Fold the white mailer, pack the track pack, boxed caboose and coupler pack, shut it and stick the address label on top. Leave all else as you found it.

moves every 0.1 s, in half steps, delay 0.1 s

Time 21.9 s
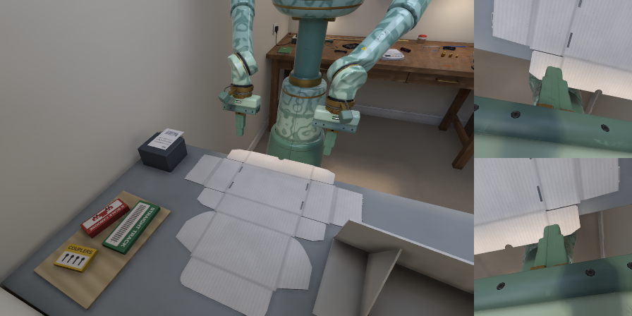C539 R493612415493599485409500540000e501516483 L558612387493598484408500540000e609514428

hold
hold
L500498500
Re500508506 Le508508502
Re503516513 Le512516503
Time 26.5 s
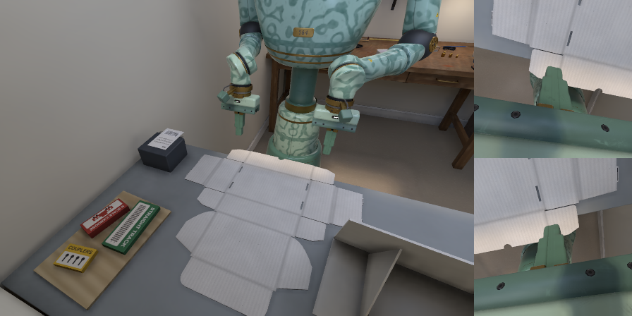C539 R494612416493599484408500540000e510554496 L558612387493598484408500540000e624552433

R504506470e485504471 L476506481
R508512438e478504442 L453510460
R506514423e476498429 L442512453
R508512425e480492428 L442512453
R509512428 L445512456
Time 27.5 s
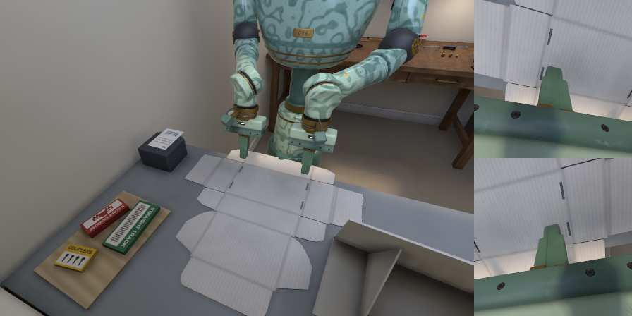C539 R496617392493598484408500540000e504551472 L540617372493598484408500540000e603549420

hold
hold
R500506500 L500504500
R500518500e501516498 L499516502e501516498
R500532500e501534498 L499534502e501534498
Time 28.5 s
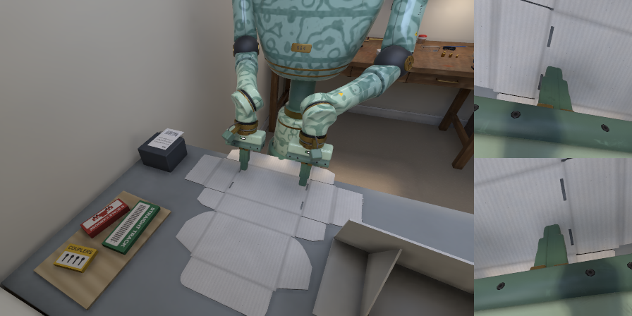C539 R496631392493598484408500540000e503564472 L540631373493598484408500540000e603562419

R500532500e501542502 L500532500e502542501
R500518500e503534503 L502520501e502536501
hold
L500498500
hold
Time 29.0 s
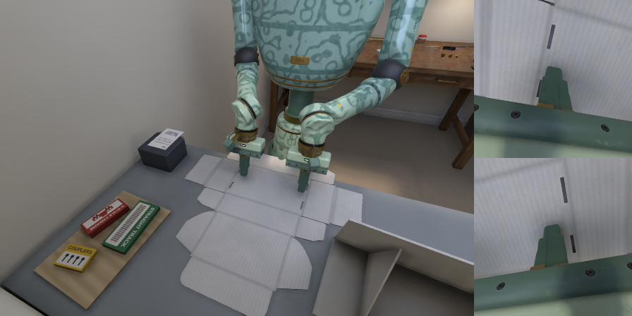C539 R496635392493598484408500540000e504570472 L540635373493598484408500540000e604569419

hold
R499502502 L500502500
R499508502500502500500 L500510500500502500500
R500514500 L501518502
R500518500 L502520501
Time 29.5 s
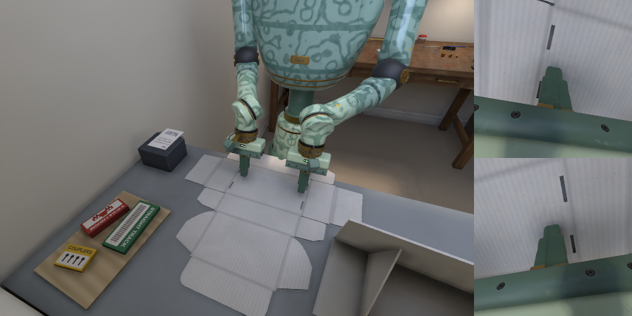C539 R496637392493598484409500540000e503570472 L540637373493598484409500541000e604568419

R499518502 L499518502
R499512512 L499512512
R500512525 L498512524
R499512535 L497512534
R498512539 L498512539
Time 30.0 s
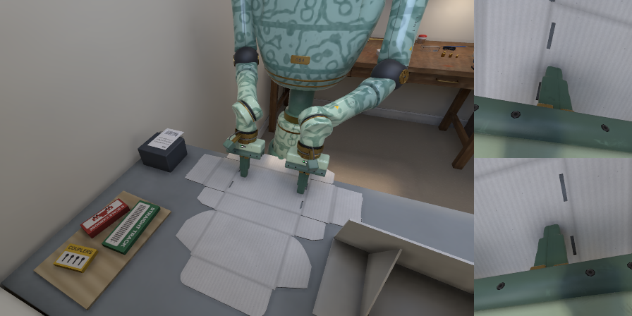C539 R496638395493598483409500540000e503571475 L540638376493598483409500540000e604569421

R498512531 L500512531
hold
hold
hold
R488494522 L518494511
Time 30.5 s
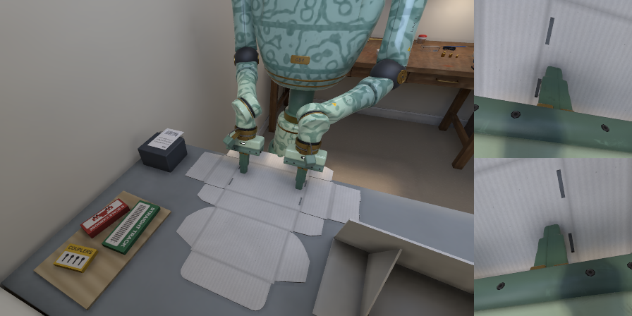C539 R496638398493598483408500540000e503572478 L540638379493598483409500540000e605570423

R479476540 L537476516
R471468548 L552468514
R468476556 L564476517
R461490566 L576490518
R454500572 L584500518
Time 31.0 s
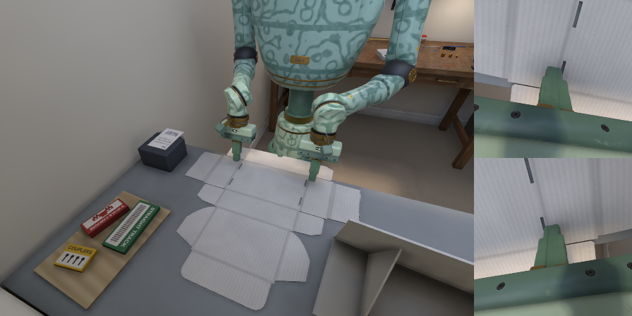C539 R488633411493598484408500540000e503573492 L554633383493598484409500540000e619571429

R456508571 L580508519
R463512562e472496557 L572512517e567488512
R467518553e472494549 L560516514
R474520543e478494537 L549518511
R485518525 L527518507
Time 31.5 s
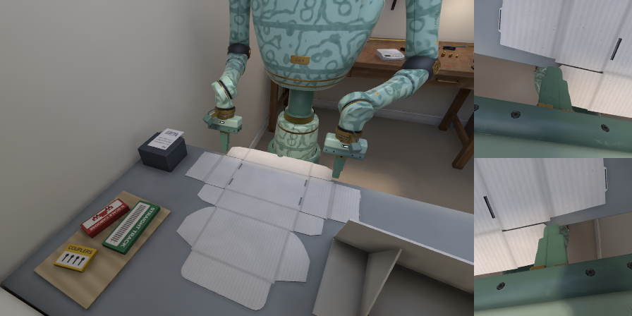C539 R479636427493598484408500540000e496572506 L572637387493598484408500540000e636568433

R495514509 L510514503
R499512502 L502512501
R500510500 L500512500
R500506500
hold
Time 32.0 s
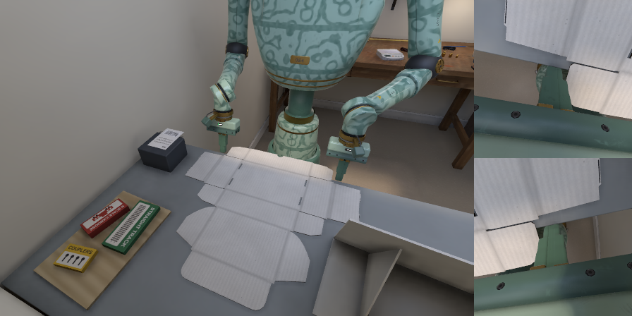C539 R478639428493598484408500540000e495572507 L573640387493598484408500540000e636568433

hold
hold
R514502495 L488502505
R523502490 L479502509
R519502491 L484502506
R507500496 L494500500
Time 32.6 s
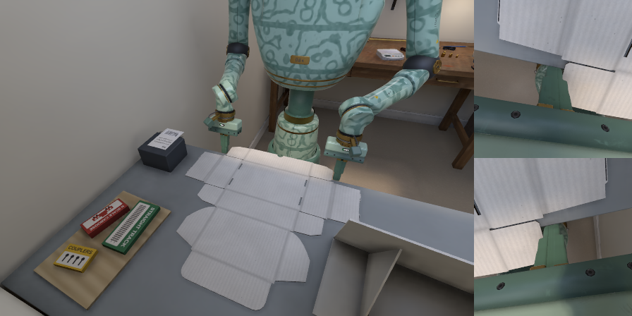C539 R481639427492598484408499540000e497572506 L571640388493598484408500540000e634569434

R505496497 L496496501
R505492497 L496490501
R505482497 L495482503
R507474498 L493476504
R512468495 L488468507
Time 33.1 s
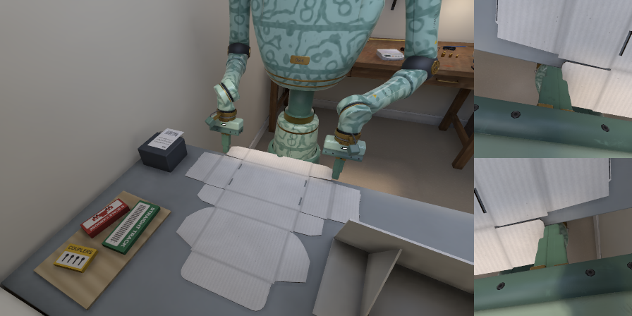C539 R481636426492598484408499540000e498572506 L570637388494598484408501540000e634569434

R516464494499500496500 L483464508501500502500
R522468489497500489500 L477468508506500510500
R526476486493500481500 L472474511509500519500
R531480484490500477500 L467480514510500523500
R538484483490500477500 L460484516510500523500
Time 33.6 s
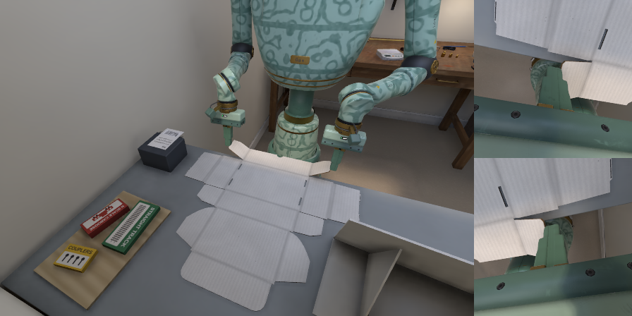C539 R486628424502598480409510540000e501572505 L566628390484598488409490540000e635569435

R547490479490500477500 L453488521510500523500
R546490481491500479500 L453488521508500523500
R546490483493500486500 L456492523507500514500
R542496484 L459496522
R540504484 L460504516
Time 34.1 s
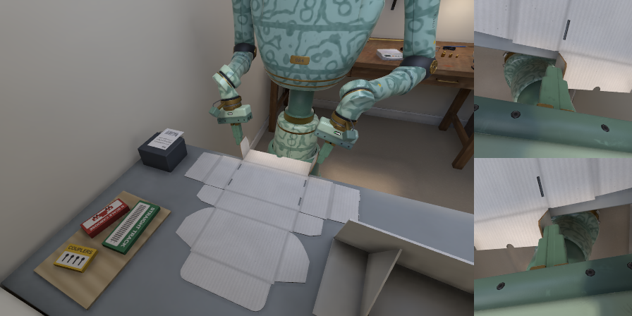C539 R498626419516595474411526539000e505572504 L554626396470595495411474539000e632570437

R538510481 L463512515
R535518485 L465518515
R533524486 L469524514
R525528490 L474528512
R521528491 L481528509
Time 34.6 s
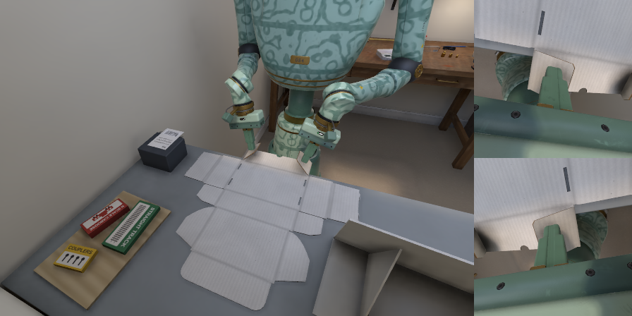C539 R506630416516595474411525539000e508573501 L545631399470595495411475539000e624572438

R514526493 L486526507
R509522496 L493524504
R504512499 L498514501
R502504501
hold
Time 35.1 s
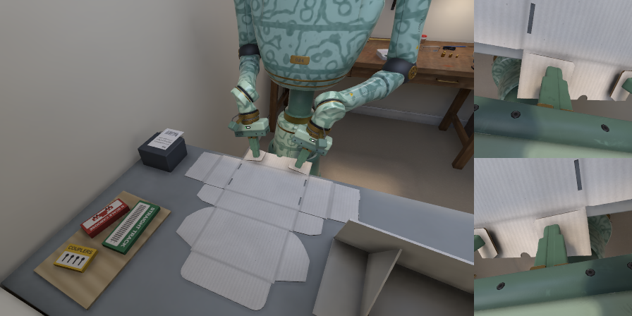C539 R509636414516595474412526539000e508573500 L543636401470595495412474539000e622572438

hold
hold
R478478496499500502500 L509478482498500499500
R453456489501500504500 L517456459497500495500
R442456478504500509500 L518454443494500490500
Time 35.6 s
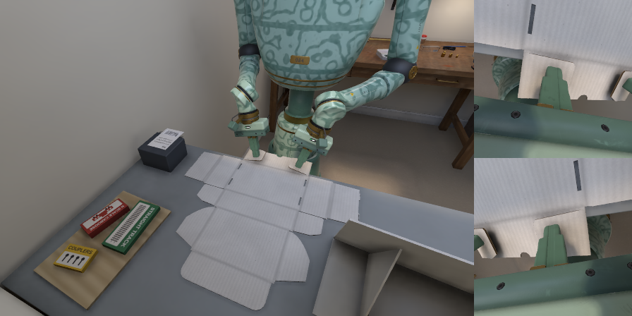C539 R504631414515595474411524539000e507573499 L545632397471596494411476539000e623572436

R437470466507502514500 L516468432493500488500
R430482458507502519500 L515482421492500483500
R424492453507500519500 L517494413491500481500
R418500451508500517500 L519500406492500483500
R412506451507500514500 L522504402495500486500
